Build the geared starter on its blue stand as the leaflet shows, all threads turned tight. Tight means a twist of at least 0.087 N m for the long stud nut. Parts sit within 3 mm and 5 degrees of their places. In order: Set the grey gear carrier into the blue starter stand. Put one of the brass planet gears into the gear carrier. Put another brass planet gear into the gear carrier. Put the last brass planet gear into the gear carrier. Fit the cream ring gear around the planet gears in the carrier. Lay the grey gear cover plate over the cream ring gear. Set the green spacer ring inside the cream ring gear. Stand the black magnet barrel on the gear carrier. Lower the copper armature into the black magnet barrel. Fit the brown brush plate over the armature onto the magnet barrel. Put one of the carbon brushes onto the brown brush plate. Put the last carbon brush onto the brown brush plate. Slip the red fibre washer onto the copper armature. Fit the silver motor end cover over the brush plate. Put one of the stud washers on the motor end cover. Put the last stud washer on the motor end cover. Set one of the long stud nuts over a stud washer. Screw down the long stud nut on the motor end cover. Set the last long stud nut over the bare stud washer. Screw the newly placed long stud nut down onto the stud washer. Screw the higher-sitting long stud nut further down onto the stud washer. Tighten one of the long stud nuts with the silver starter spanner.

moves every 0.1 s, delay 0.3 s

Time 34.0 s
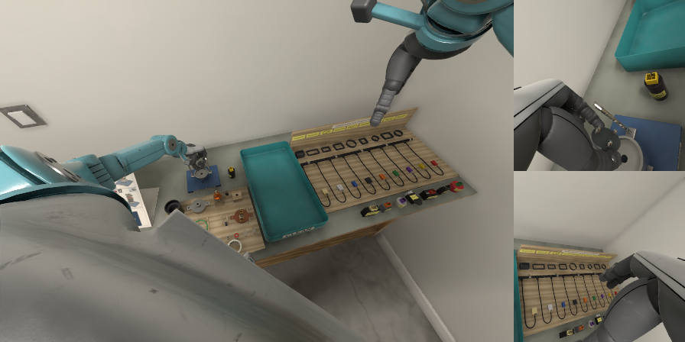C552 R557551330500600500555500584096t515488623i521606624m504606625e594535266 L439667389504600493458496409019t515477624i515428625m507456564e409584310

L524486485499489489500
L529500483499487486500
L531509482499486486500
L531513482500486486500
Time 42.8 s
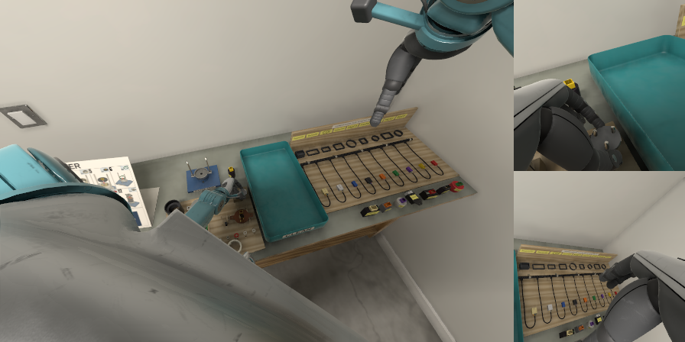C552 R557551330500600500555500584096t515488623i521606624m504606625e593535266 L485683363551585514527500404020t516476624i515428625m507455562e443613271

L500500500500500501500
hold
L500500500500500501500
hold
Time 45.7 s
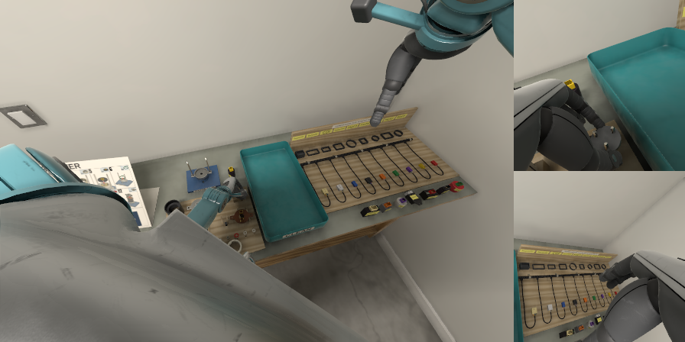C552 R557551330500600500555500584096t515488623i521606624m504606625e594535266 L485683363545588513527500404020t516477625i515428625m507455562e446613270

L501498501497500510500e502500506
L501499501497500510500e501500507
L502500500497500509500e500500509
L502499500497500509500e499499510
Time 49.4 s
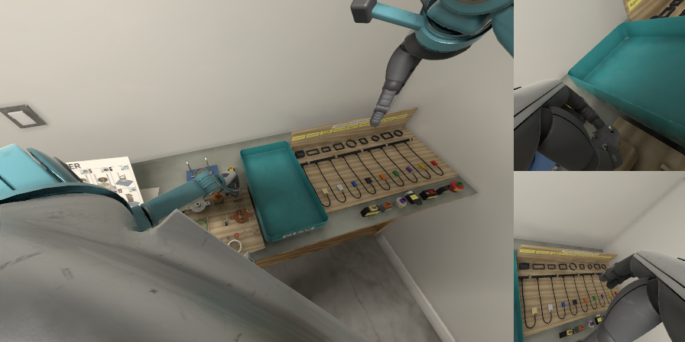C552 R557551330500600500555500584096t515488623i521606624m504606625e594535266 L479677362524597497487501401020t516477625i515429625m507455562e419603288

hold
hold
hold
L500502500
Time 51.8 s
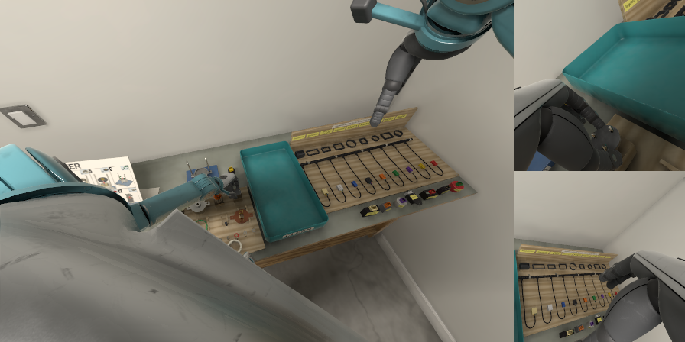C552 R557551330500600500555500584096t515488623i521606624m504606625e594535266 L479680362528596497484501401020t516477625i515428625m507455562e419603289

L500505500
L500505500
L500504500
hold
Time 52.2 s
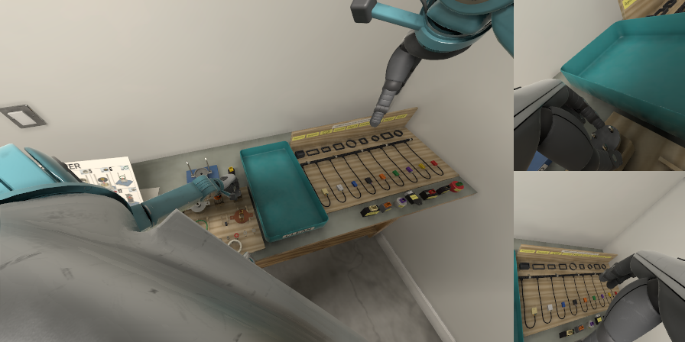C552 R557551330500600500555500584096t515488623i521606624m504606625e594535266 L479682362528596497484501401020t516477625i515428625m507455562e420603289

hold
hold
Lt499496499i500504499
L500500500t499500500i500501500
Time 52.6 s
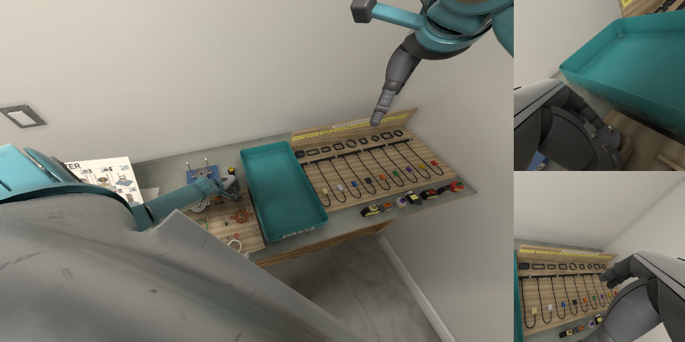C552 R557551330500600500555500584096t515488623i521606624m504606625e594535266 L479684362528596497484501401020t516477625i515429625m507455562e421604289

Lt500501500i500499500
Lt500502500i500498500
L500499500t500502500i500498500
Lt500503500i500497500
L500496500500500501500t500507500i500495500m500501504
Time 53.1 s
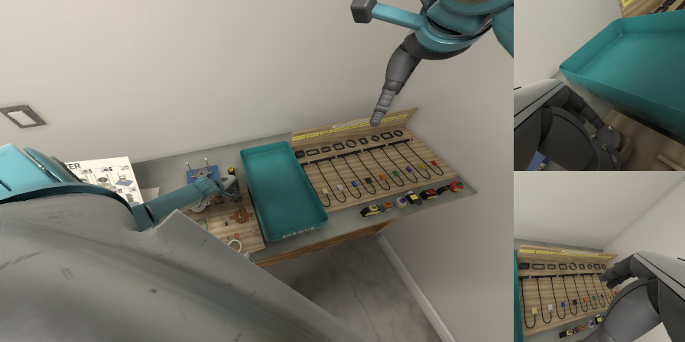C552 R557551330500600500555500584096t515488623i521606624m504606625e594535266 L479684362528596497484501401021t516478625i515428625m507455562e421604289

L500493500500498501500t500505500i500496500m500502507
L501494500499493503500t499504500m500502508
L501497499499488505500m500501507
L502498500499485506500m500499505
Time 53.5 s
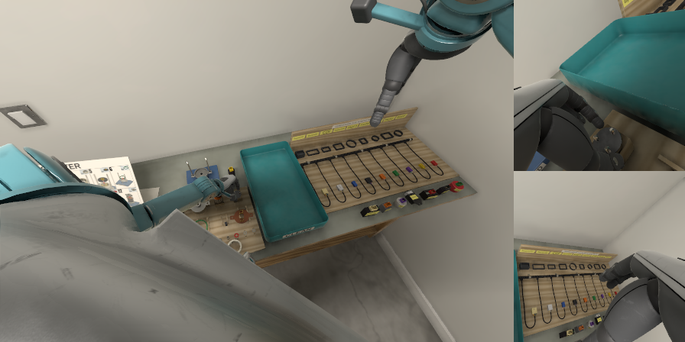C552 R557551330500600500555500584096t515488623i521606624m504606625e594535266 L479683362527596496484501401026t516481625i515424625m507455563e421604289

L501499500499483507500e525512487
L501499500498483508500m500499502
L501499500498482508500
L502499500499482507500
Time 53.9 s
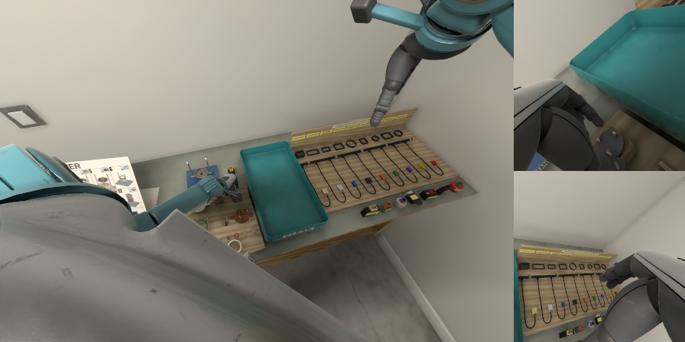C552 R557551330500600500555500584096t515488623i521606624m504606625e594535266 L479681362522598499499499400030t515485625i515422625m507457572e426607284

L502499500499482507500e525505501
L501500500498483508500e520502509
L501500500498484507500e517500513
L501499500499487506500
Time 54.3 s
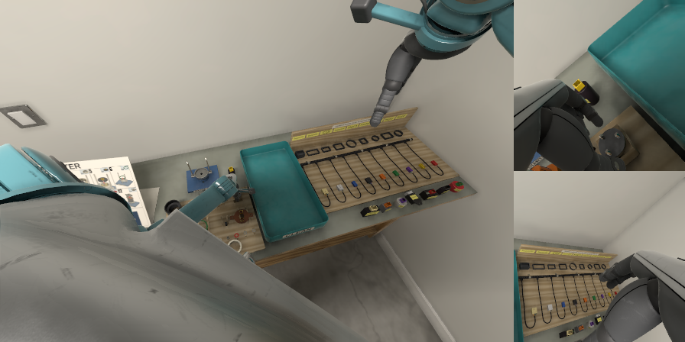C552 R557551330500600500555500584096t515488623i521606624m504606625e594535266 L479681362512599501525498403031t515485625i515422625m507456574e438611280

L501499500499490504500e510499509
hold
L500500501500499501500
L499500500500500501500
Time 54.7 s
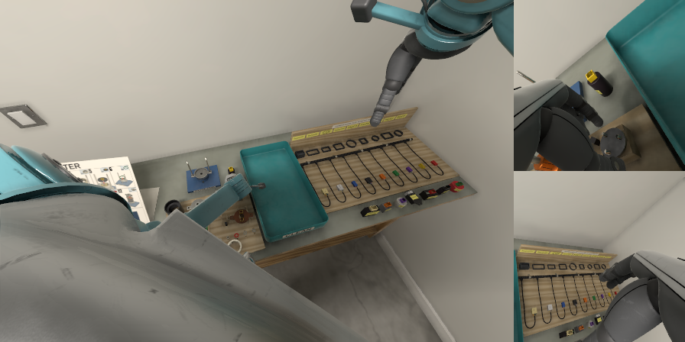C552 R557551330500600500555500584096t515488623i521606624m504606625e594535266 L479681362502600500546499411031t515485625i515422625m507456574e445612284

hold
hold
L500506500
L500511500e499498506
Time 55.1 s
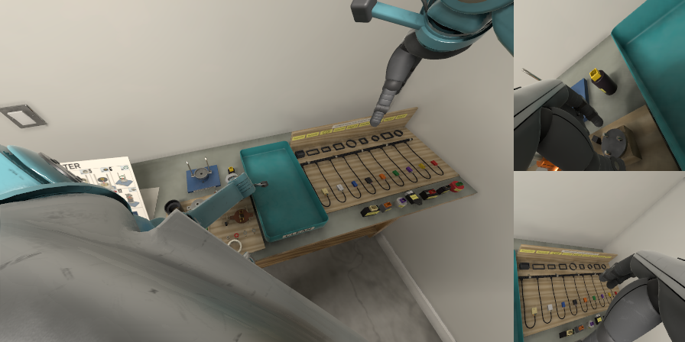C552 R557551330500600500555500584096t515488623i521606624m504606625e594535266 L479680362500600500550500414031t515485625i515422625m507456574e446611286

L500510500e497498508
L500507500e497498507
L500504500
hold
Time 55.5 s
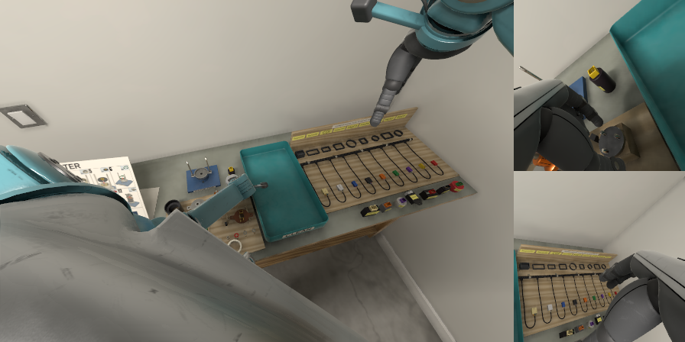C552 R557551330500600500555500584096t515488623i521606624m504606625e593535266 L479683362500600500550500414031t515485625i515422625m507456574e447611287

hold
Lt500496499i500503500
L500500500t500494499i500505500
Lt500495500
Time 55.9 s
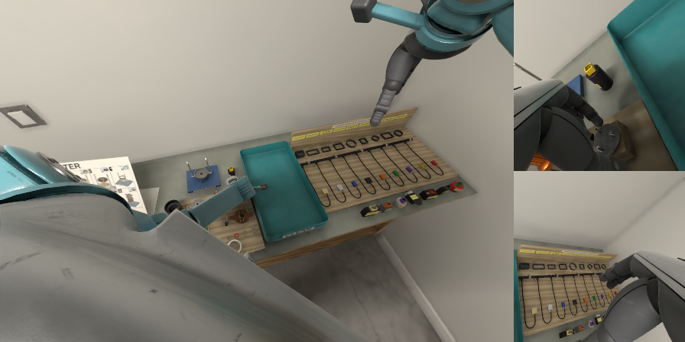C552 R557551330500600500555500584096t515488623i521606624m504606625e593535266 L479685362500600500550500414031t515485625i515422625m507456574e446611288

Lt500496500i500505500
Lt500502500i500505500
Lt500499500i500502500
Lt501495499i501505499m500500498
Lt501492499i501507499m500500497
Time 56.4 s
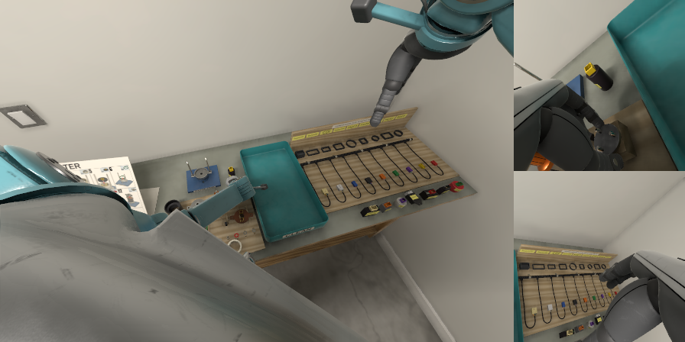C552 R557551330500600500555500584096t515488623i521606624m504606625e594535266 L479685362500600500550500414024t515481624i515427625m507456574e446611288

Lm500500497
Lt500493499i500508499m500500497
Lt500493499m500500497
Lm500500497
Lt501493499m500500497
hold
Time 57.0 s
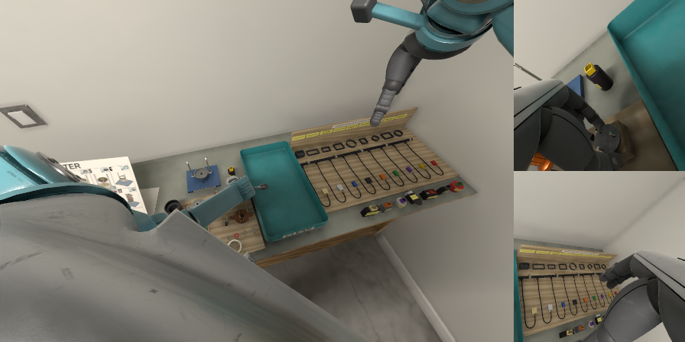C552 R557551330500600500555500584096t515488623i521606624m504606625e594535266 L479684362500600500550500413022t515479624i515428625m507456571e446611288

L500496500m500500497
L500487500
L500479500
L500475500t500493499i501508498m500499498
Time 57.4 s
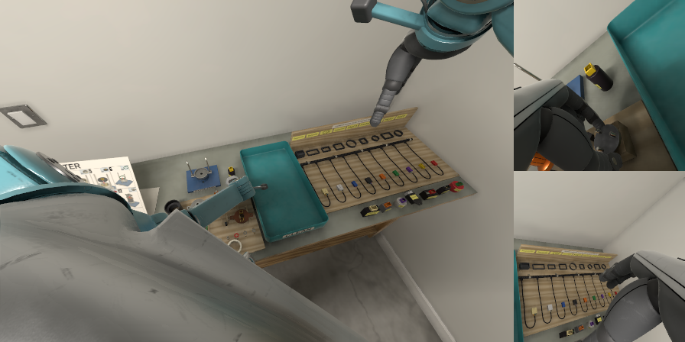C552 R557551330500600500555500584096t515488623i521606624m504606625e594535266 L479684362500600500550500413022t515479624i515428625m507456567e446611288

L493474504500502500500
L482474512500506500500
L471473519500509500500
L464472523499511500500
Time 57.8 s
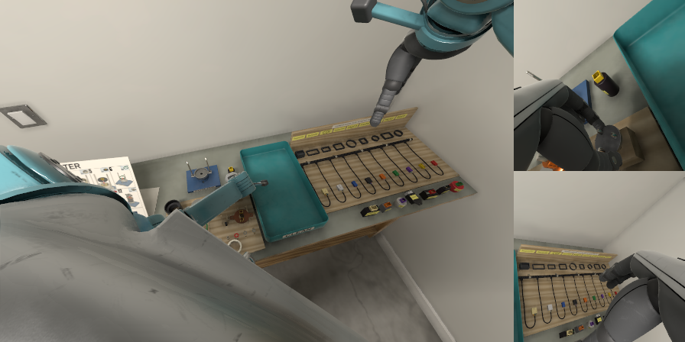C552 R557551330500600500555500584096t515488623i521606624m504606625e594535266 L479677362500600500550500413020t515478624i515430625m507456565e443611287

L461469525500512500500e458482515
L460468526500513500500
L460468526500513500500
L460469525500512500500
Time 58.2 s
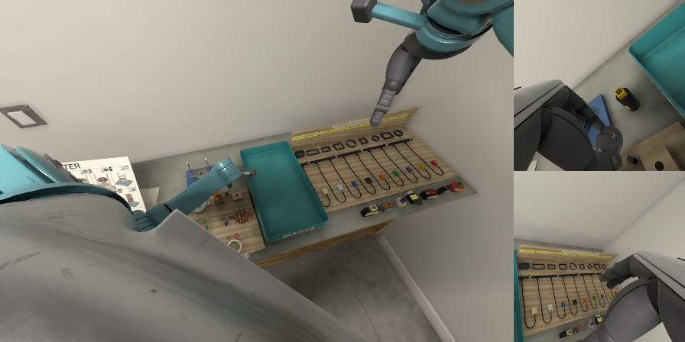C552 R557551330500600500555500584096t515488623i521606624m504606625e594535266 L468666368500600499540500408020t515478624i515431625m507455563e432608290

L460469525500512500500
L460469525500512500500
L466479521500510500500
L477496515500507500500
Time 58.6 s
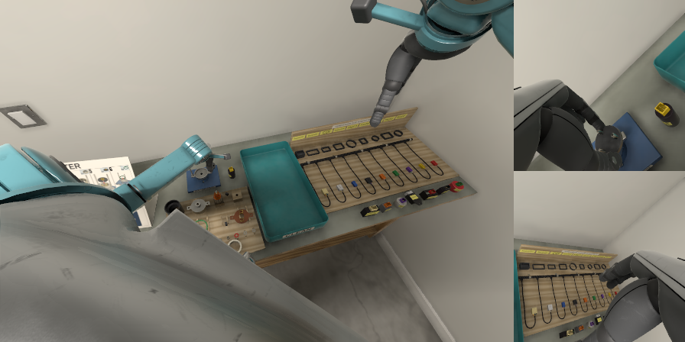C552 R557551330500600500555500584096t515488623i521606624m504606625e594535266 L452653379499600500523500403020t515478624i515431625m507455563e414598295

L487507507500504500500
L495505503
hold
hold
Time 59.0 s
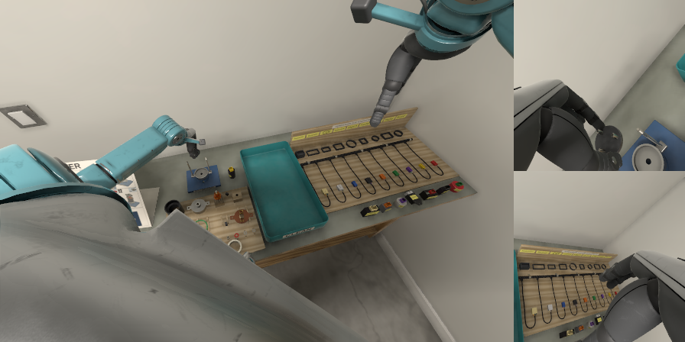C552 R557551330500600500555500584096t515488623i521606624m504606625e594535266 L438645387499600499508499400020t515478624i515431625m507455563e405588300

hold
L500502501499500500500
L500504501498500499500
L500508501498500499500
L499514501498500499500
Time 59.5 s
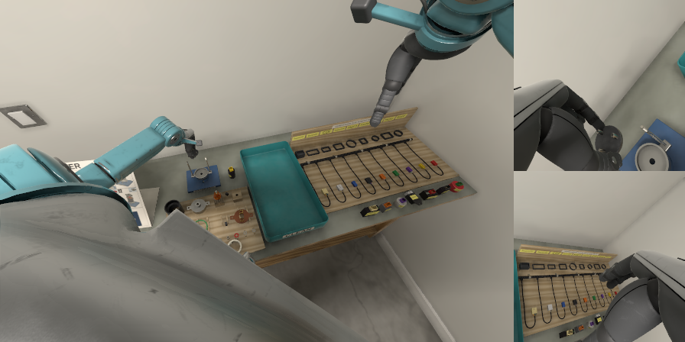C552 R557551330500600500555500584096t515488623i521606624m504606625e594535266 L437646388499600500507500400020t515478624i515431625m507455563e404588300

L500525501
L500535501
L500541500
L500540500
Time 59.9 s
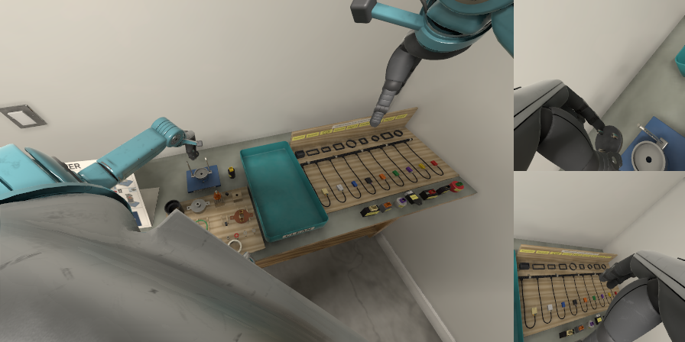C552 R557551330500600500555500584096t515488623i521606624m504606625e594535266 L437649389500600497507497400020t515478624i515431625m507455563e406588301

L500534499
L500526499
L500514500
hold
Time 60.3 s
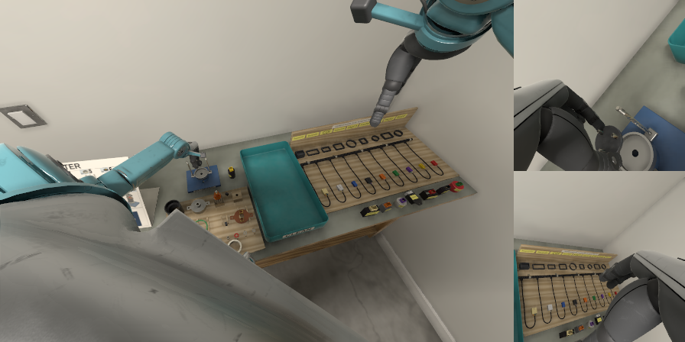C552 R557551330500600500555500584096t515488623i521606624m504606625e594535266 L436665389501600496507496400020t515478624i515431625m507455563e413594301

hold
L500500499
hold
L500502500
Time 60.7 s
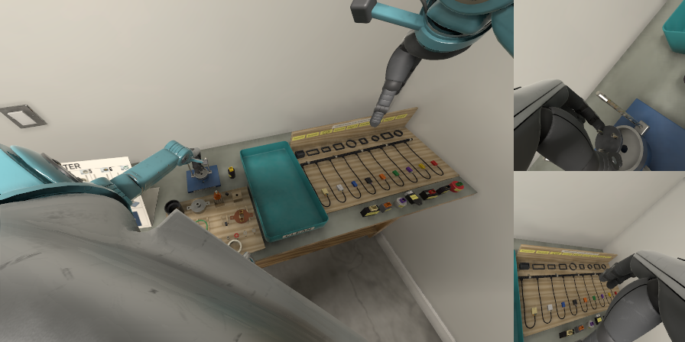C552 R557551330500600500555500584096t515488623i521606624m504606625e594535266 L437672389501600497506497400020t515478624i515431625m507455563e417596302

L500505500
L500507500500501500500
L500507500
L500505500
L500503500
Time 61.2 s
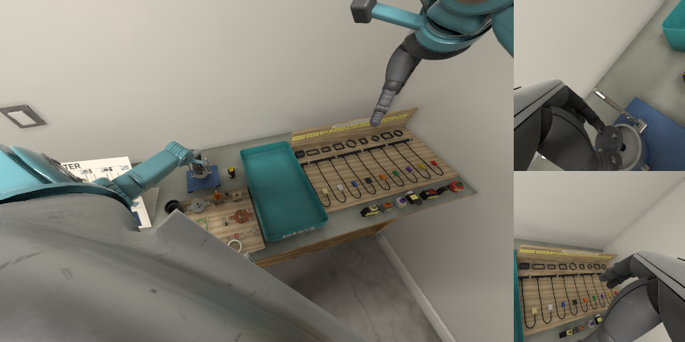C552 R557551330500600500555500584096t515488623i521606624m504606625e594535266 L437674389501600497506496400020t515478624i515431625m507455563e417596302

L500502500
L500502500
hold
Lt500491498i501506499m500500499
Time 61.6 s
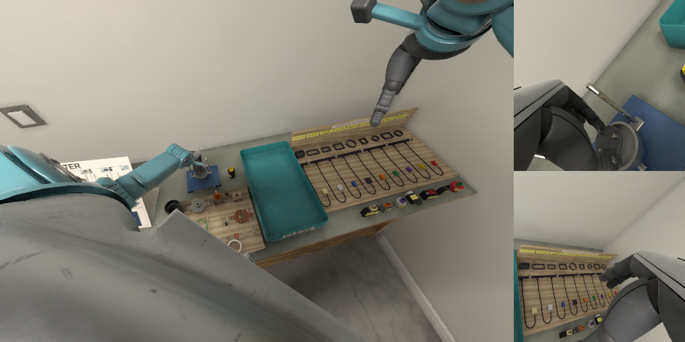C552 R557551330500600500555500584096t515488623i521606624m504606625e594535266 L436676389501600497506497400020t515478624i515431625m507455563e418596303

L500500500
hold
hold
L500501500
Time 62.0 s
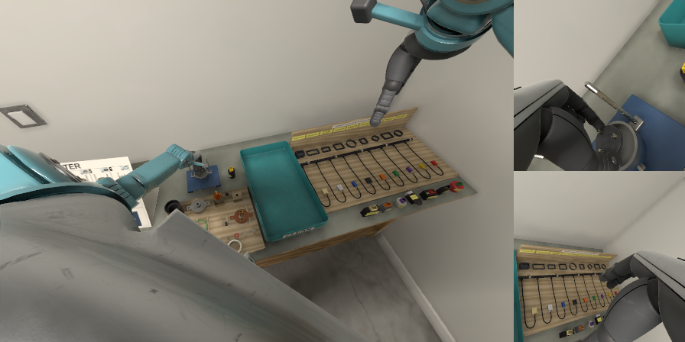C552 R557551330500600500555500584096t515488623i521606624m504606625e594535266 L437676389501600497506497400020t515478624i515430625m507455563e419597303

L500503500
L500505500
L500505500
L500504500
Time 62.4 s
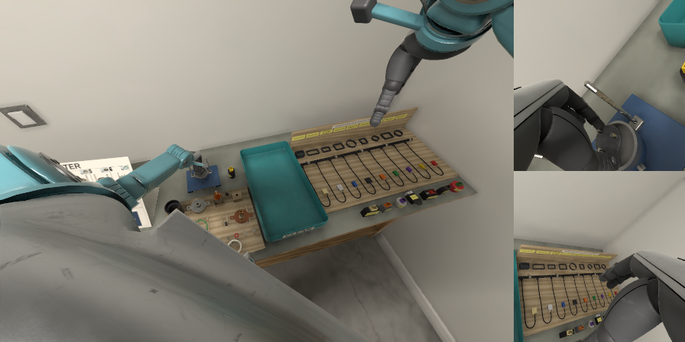C552 R557551330500600500555500584096t515488623i521606624m504606625e594535266 L437677389501600497506497400020t515477624i515430625m507455563e419597303

hold
hold
hold
Lt500496500i500504500
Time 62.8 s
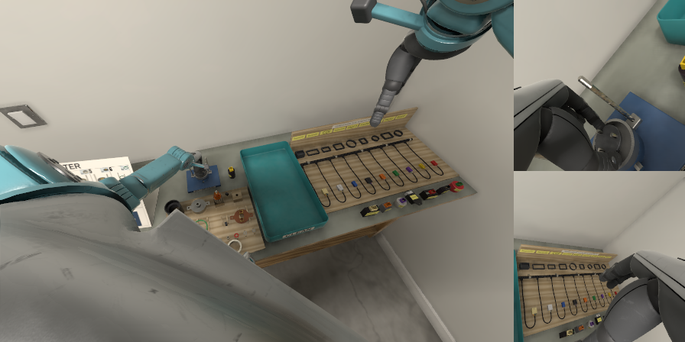C552 R557551330500600500555500584096t515488623i521606624m504606625e594535266 L436679389501600497506497400020t515477624i515430625m507455563e420597303

L500499500t501500500i500501500
L500496500t500501500i500499500
L500491500t500501500i500498500
L500482500t499502500i500497500
L500474500t500505500i500494500m500501505e482491497
